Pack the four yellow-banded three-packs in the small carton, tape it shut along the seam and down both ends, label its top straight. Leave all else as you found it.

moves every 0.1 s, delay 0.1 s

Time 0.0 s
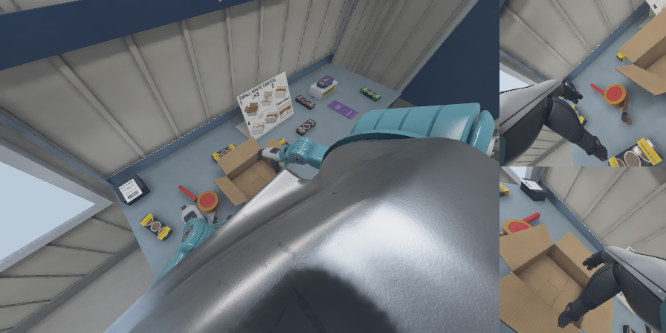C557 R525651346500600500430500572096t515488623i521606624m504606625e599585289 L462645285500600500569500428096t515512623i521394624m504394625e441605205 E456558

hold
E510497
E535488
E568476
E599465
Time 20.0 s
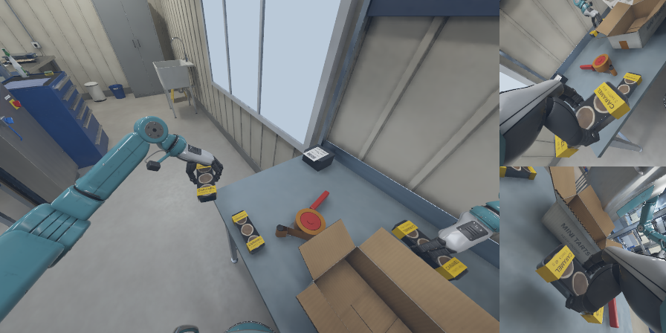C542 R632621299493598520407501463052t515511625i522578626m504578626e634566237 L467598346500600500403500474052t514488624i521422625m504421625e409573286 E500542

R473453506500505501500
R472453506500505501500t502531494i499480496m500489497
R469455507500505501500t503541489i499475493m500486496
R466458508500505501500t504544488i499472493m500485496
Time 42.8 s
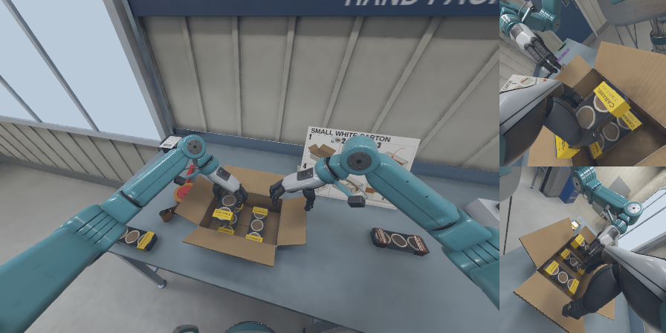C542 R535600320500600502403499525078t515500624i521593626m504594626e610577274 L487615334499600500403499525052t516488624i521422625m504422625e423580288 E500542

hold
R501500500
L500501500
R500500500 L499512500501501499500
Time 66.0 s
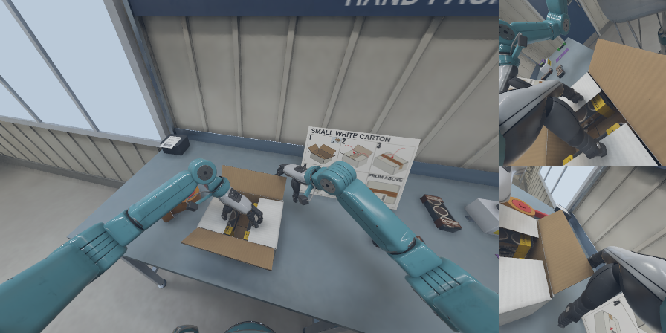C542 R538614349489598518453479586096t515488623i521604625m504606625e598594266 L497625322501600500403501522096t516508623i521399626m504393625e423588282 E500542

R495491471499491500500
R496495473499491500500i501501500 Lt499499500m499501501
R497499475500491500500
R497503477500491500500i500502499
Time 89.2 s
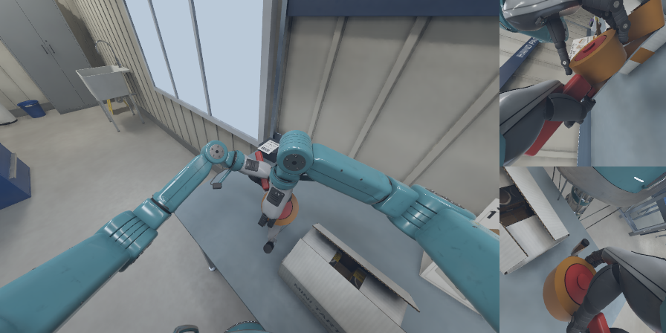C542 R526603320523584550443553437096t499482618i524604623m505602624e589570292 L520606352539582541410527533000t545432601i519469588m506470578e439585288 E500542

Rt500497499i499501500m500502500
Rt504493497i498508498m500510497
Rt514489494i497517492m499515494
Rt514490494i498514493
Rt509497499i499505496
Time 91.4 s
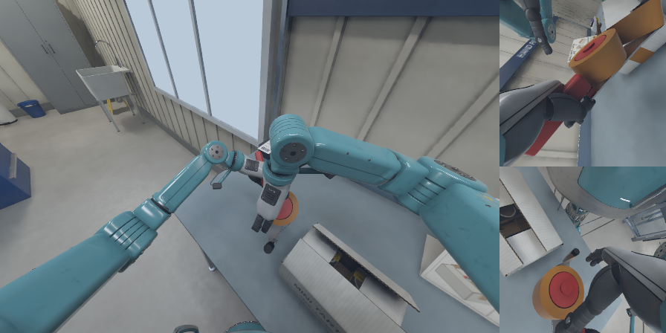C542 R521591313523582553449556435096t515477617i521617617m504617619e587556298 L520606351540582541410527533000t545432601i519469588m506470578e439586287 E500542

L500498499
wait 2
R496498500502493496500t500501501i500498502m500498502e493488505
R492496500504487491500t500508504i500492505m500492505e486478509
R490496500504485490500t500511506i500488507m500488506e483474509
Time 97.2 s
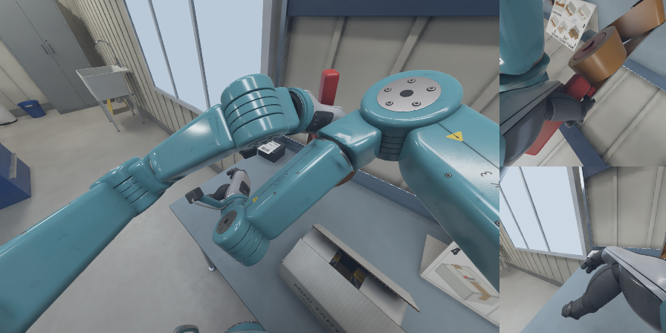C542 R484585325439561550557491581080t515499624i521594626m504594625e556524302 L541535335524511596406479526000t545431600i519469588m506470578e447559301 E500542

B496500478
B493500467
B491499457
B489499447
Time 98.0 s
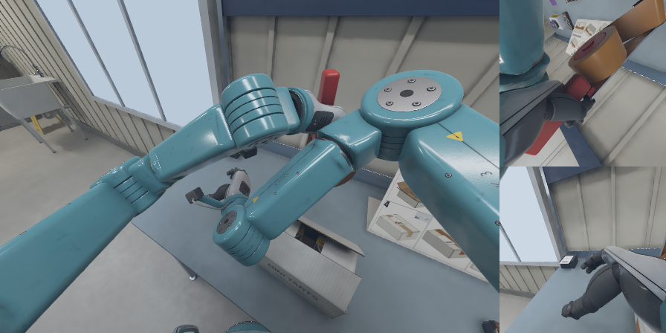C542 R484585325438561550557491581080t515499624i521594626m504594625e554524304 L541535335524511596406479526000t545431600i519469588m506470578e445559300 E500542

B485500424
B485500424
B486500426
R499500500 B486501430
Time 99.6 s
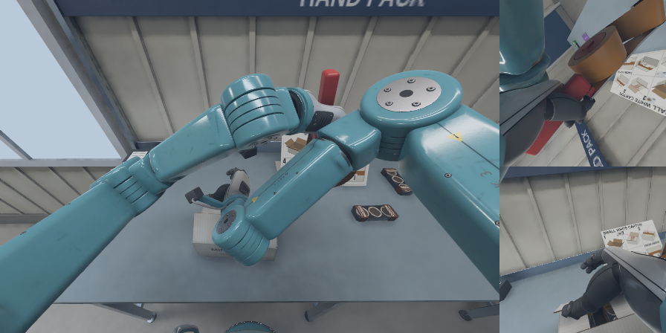C542 R484585325439561550557491581080t515499624i521594626m504594625e556524302 L541535336524511596406479526000t545431600i519469588m506470578e448559301 E500542

Le493488503
Le486475506
Le485470506
Le485468505
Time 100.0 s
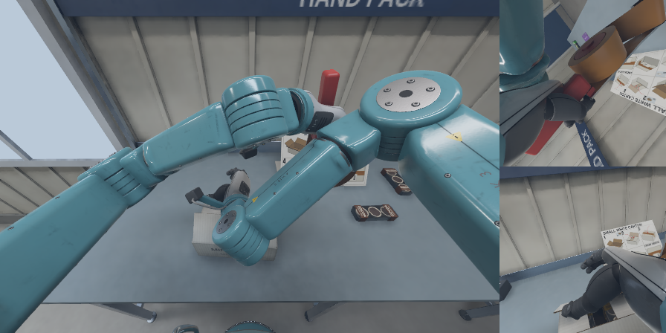C542 R484585325439561550557491581080t515499624i521594626m504594625e556524302 L541535335524511596406479526000t545431600i519469588m506470578e445554302 E500542

Le487470503
hold
hold
hold
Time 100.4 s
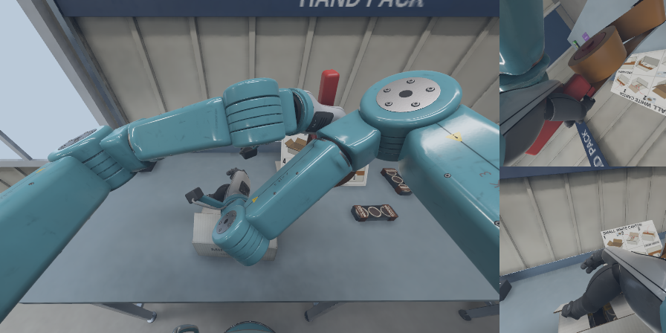C542 R484585325439561550557491581080t515499624i521594626m504594625e556524302 L541535335524511596406479526000t545431600i519469588m506470578e440544304 E500542

hold
R502519501e501519503
R503538501e501537505 L500502500
R504545501e501542504 L503518501499500501500
R502528500e502526502 L505531501499500502500
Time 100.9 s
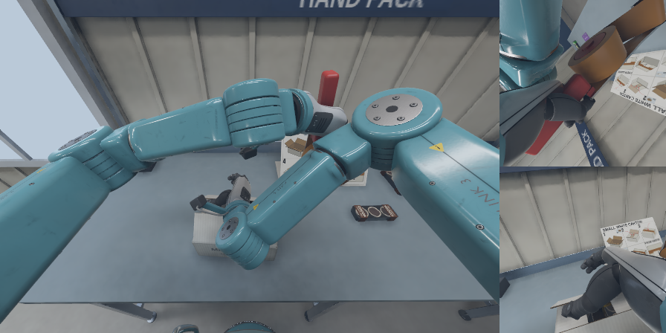C542 R484593326439561550557491581080t515499624i521594626m504594625e556532303 L541535336524511596406479526000t545431600i519469588m506470578e440544304 E500542

R501510499 L504524500
hold
L500500498
hold
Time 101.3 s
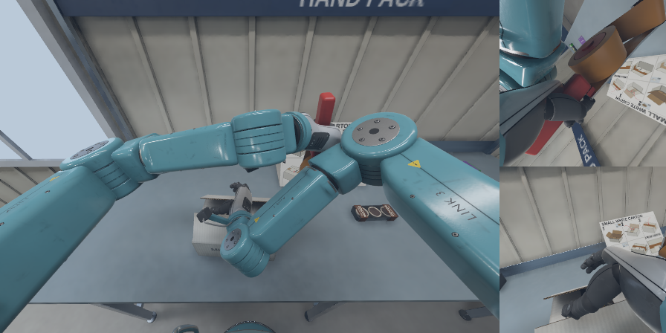C542 R485600325439561550557491581080t515499624i521594626m504594625e556539303 L542544336524512596406477526000t545431600i519469588m506470578e441549303 E500542

hold
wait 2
L499500501
hold
hold
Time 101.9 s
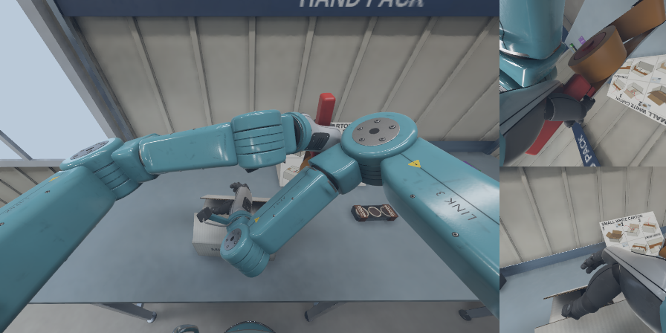C542 R485600325439561550557491581080t515499624i521594626m504594625e556539303 L542544336524512596406477526000t545431600i519469588m506470578e441549303 E500542

L500499500
R500500500
hold
R501494500500500501500 L500494504
R503485501499501504500 L499486510
R504478501499503506500 L499480516
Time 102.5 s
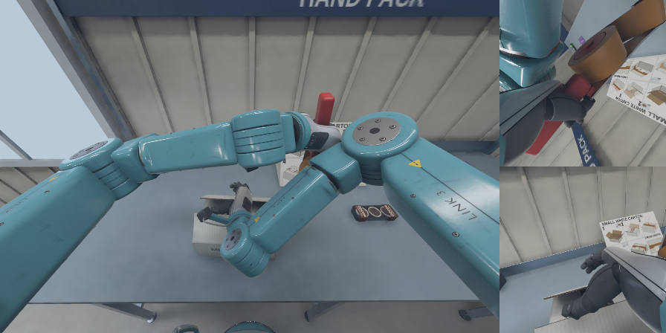C542 R485599325438561550557491581080t515499624i521594626m504594625e557538303 L542544337524512596406477526000t545431600i519469588m506470578e441549303 E500542

R504475501499503507500 L499479517
R504474501499503506500e507479499 L499479517
R505475501499503506500e506476498 L499478517
R504475501499503506500 L499478518
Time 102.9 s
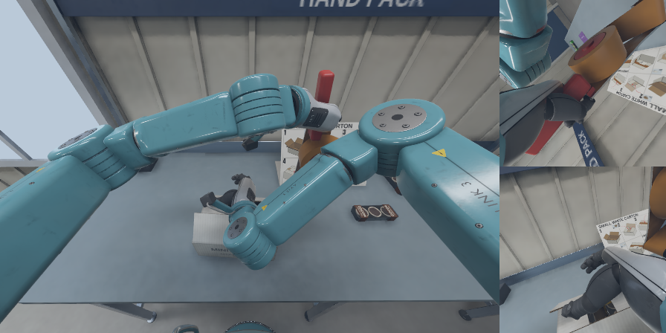C542 R487589326435556552561498579080t515499624i521594626m504594625e561532303 L542535344524512596406477526000t545431600i519469588m506470578e440543304 E500542

R504476501499503507500 L499478517
R504481501499503505500 L499484513
R502490501 L499491506
L499497501
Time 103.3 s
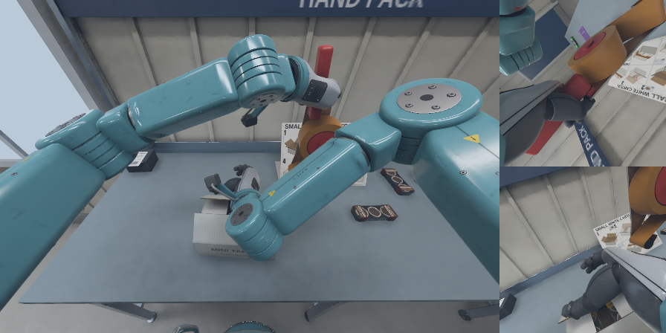C542 R489580327433551554564505576080t515499624i521594626m504594625e564526302 L542528351524512596406477526000t545431600i519469588m506470578e441537304 E500542

hold
L500499500
hold
R500500500500500501500
R499500499500501503500
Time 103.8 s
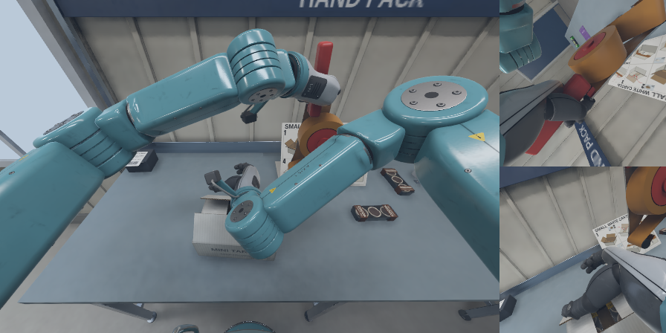C542 R489579327433551554565505576080t515499624i521594626m504594625e565526302 L541527351524512596406477526000t545431600i519469588m506470578e441536304 E500542

R498499499499501505500
R497499499499502507500
R497499499498503510500e498504500
R497499499497504513500
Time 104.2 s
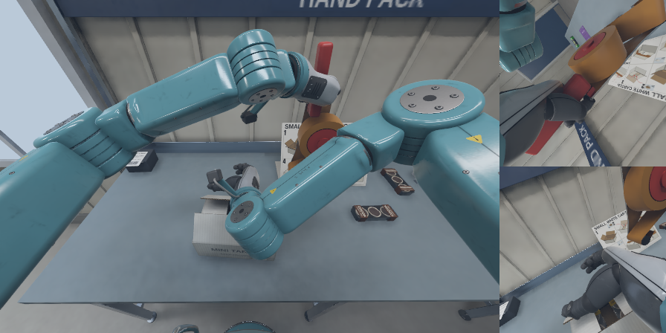C542 R488578327430547555566510575080t515499624i521594626m504594625e565527303 L541527351524512596406477526000t545431600i519469588m506470578e441536304 E500542

R496497499497505515500e500506501
R496497498496507518500e498508501
R495497498495507520500e499509501
R495497498495508523500e499512501
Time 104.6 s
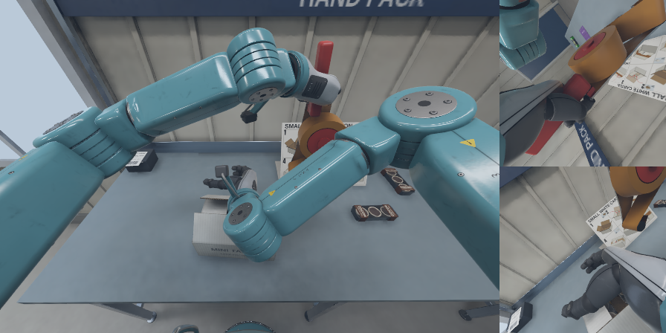C542 R486576326426534558567528569080t515499624i521594626m504594625e565529303 L541527351524512596406477526000t545431600i519469588m506470578e441536304 E500542

R496497499494509525500e500512501
R497498498493510527500e500513501
R497498499492511529500e500514501
R498498499491512531500e499516500
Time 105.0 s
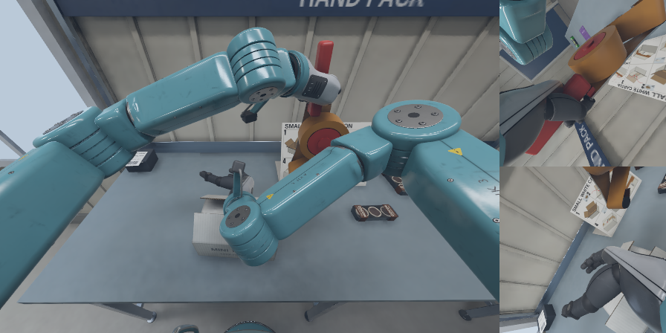C542 R485575326426512566560557557080t515499624i521594626m504594625e565534303 L541527351524512596406477526000t545431600i519469588m506470578e441536304 E500542

R499499498490513533500e500517500
R500499498490514535500e501517500
R500501499489514536500e500518499
R501501499488515537500e501519499
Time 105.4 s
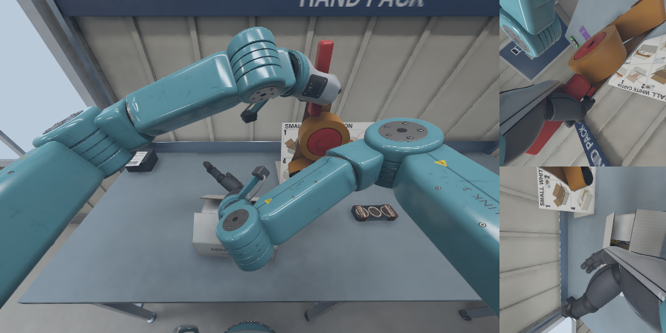C542 R485573326440490579534586537080t515499624i521594626m504594625e565541303 L541527351524512596406477526000t545431600i519469588m506470578e441536304 E500542

R502503498487516539500e500520498
R503505498486517540500e499520497
R502506498485518541500e500520497
R502508497484518541500e500521496
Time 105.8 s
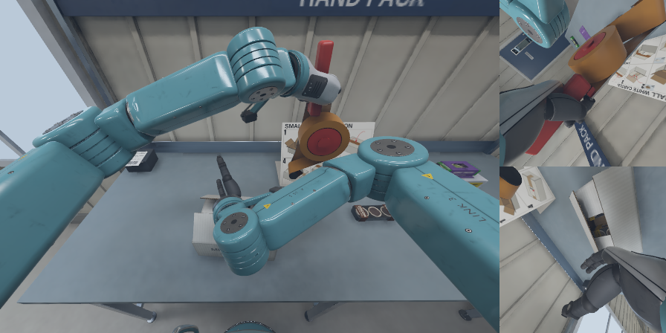C542 R486574326469480593487598517080t515499624i521594626m504594625e565550303 L541527351524512596406477526000t545431600i519469588m506470578e441536304 E500542

R502509497484519542500e501521496
R502510497484519543500e501520495
R501511496484520543500e501520494
R499511495483520543500e501521493
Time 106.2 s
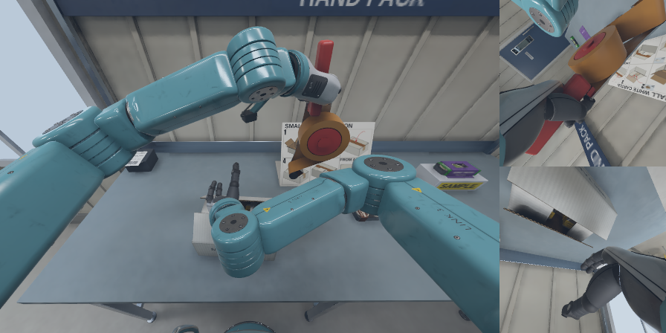C542 R489578325505495600435576507080t515499624i521594626m504594625e565558301 L541526351524512596406477526000t545431600i519469588m506470578e441536304 E500542

R498511495483520543500e501521493
R497511495483521543500e501521493
R497510496483521543500e501520492
R496510496483521543500e502520491
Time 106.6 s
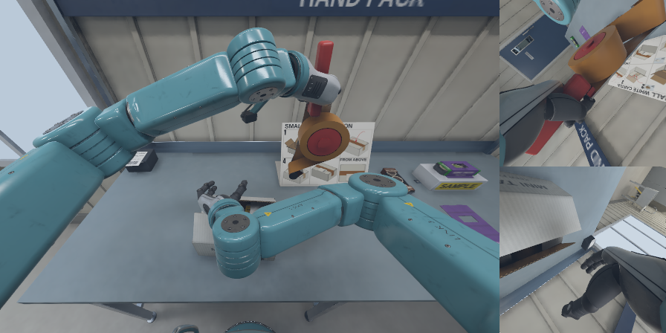C542 R489584323527530591406527520080t515499624i521594626m504594625e565567298 L541527351524512596406477526000t545431600i519469588m506470578e441536304 E500542

R495509496484521542500e502520490
R495507497485521541500e501519490
R495506498485521540500e501518490
R495505500485520539500e501517490
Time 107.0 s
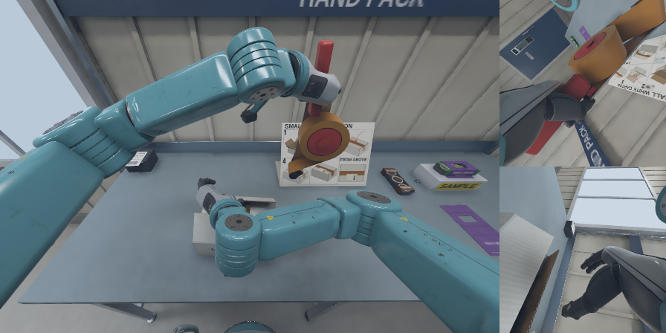C542 R487589321523566571415477548080t515499624i521594626m504594625e565575294 L541527351524512596406477526000t545431600i519469588m506470578e441536304 E500542

R495504500486520538500e501517490
R496502501488520536500e501516489
R498502502488520535500e501515489
R499501503489519533500e501514489
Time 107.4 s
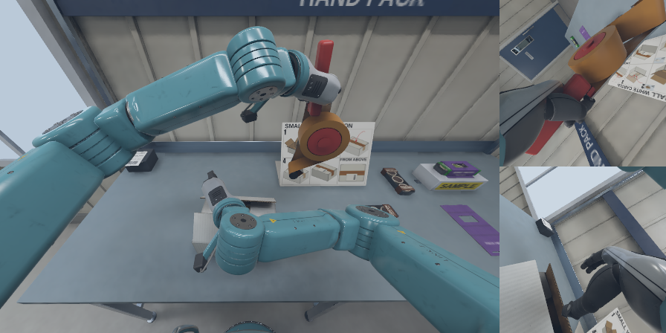C542 R484592320498585552454453575080t515499624i521594626m504594625e566582290 L541527351524512596406477526000t545431600i519469588m506470578e441536304 E500542

R500501504490518532500e501514490
R500500504491517530500e501512490
R502500504492517528500e500511490
R503499504493516526500e500510490
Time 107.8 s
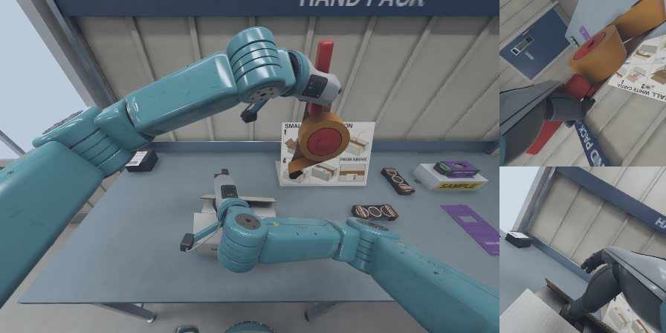C542 R483592321470585543499455589080t515499624i521594626m504594625e566588285 L541527351524512596406477526000t545431600i519469588m506470578e441536304 E500542

R503500504493515524500e500510491
R503500505494513522500e500508492
R504500504495512520500e500507493
R505500504496511517500e500507493
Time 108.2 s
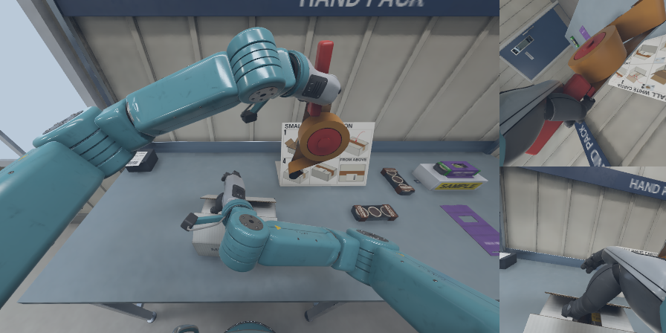C542 R483592323450575543532470590080t515499624i521594626m504594625e566592281 L541527351524512596406477526000t545431600i519469588m506470578e441536304 E500542

R504500503496510515500e500506494
R503500503497508513500e499504495
R503500503498507510500
R503500502498506508500
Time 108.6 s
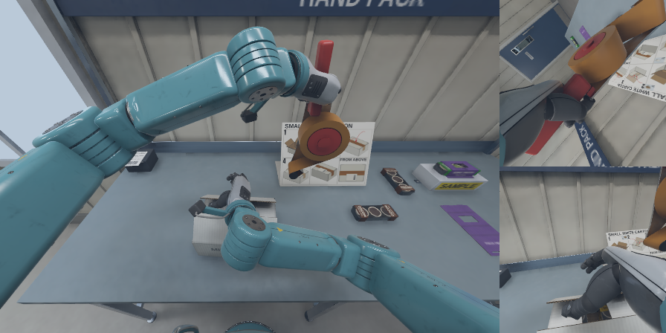C542 R485591325441565547551484585080t515499624i521594626m504594625e566595279 L541527351524512596406477526000t545431600i519469588m506470578e441536304 E500542

R502500501499504506500e500501498
R501500500499502503500
hold
R500500500500500500500
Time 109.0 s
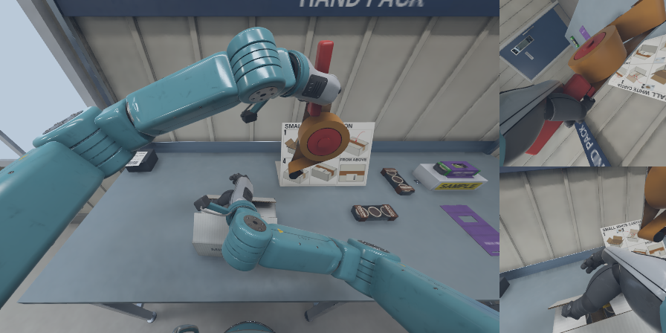C542 R485591326438561550557491582080t515499624i521594626m504594625e566596278 L541527351524512596406477526000t545431600i519469588m506470578e441536304 E500542

hold
hold
R500521499 L502516494500499500500
R499541499e510511486 L503533488
R500547499e511511486 L504542484500499500500
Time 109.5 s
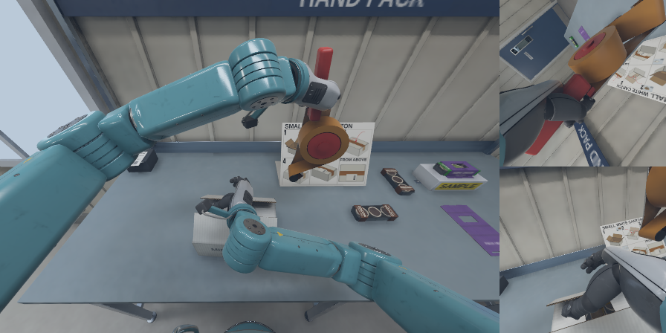C542 R485597326438561550557491582080t515499624i521594626m504594625e567597276 L542531350523511597406477525000t545431600i519469588m506470578e441538304 E500542

R500541500e508509488 L503541485501499500500
R500537500e506508489 L504542485501499500500
R500533500e504506490 L504541485500498500500
R500530499e503505491 L504541484
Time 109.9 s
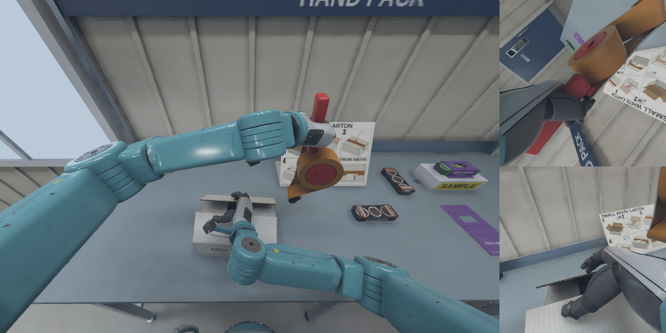C542 R485613326438561550557491582080t516499624i521594626m504595625e571601271 L543549343522509597406476523000t545431600i519469588m506470578e441551303 E500542

R500526499t498500500e501504493 L503541485500499500500
R500524499 L502541487500499500500
R500521500t495500500 L501540490500499500500
R500514500t494499500m498500501 L499538493
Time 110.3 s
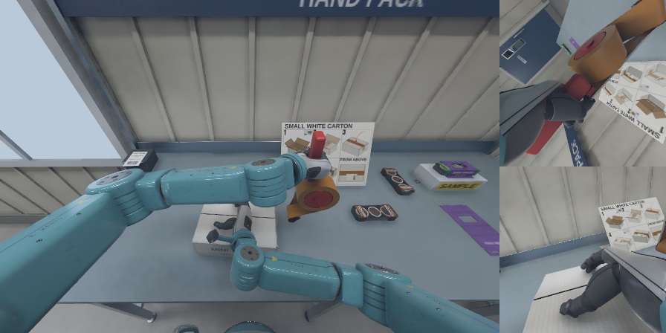C542 R485622326438560550557491582078t520501625i521594626m506594625e572603268 L544566338520508598405476521000t545430600i519469588m506470578e442564300 E500542

R500508500t492498499 L496536497
Rt491498499m497500501 L494535500e493520490
Rm496500501 L493533501e492517490
Rt490498499 L488525503499500501500e487511493
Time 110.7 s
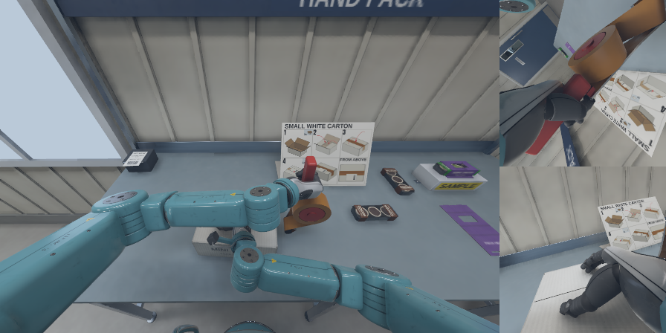C542 R485623326438560551557490581078t519501625i521594626m506594625e571603268 L543582336519508598405475521000t545430600i519469588m506470578e441575295 E500542

Rt489497499 L483515504499500502500e484502497
Rt489497499m496501502 L486506503500500505500e488493503
Rt488497499 L492501502500500507500e496487507
Rt488497498m496501501 L496499501500500509500
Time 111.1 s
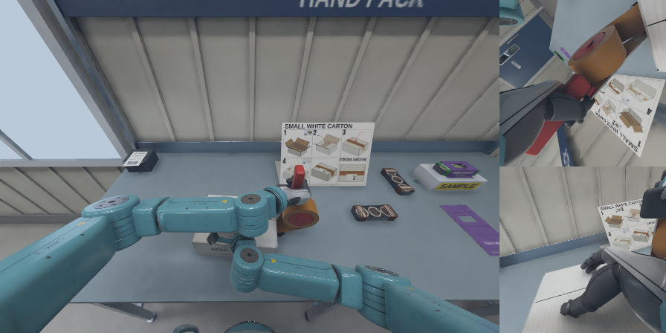C542 R485623326438559551558490581079t518500625i521594626m505594625e571603268 L538587337519508598407471521000t545430599i519469588m506470577e435577293 E500542

Rt488497498 L496500501499500509500
Rt488497498m495501500 L496500502499500507500t498486481
Rt488497499 Lt495485479
Rt487497499m496502501 Lt492483477
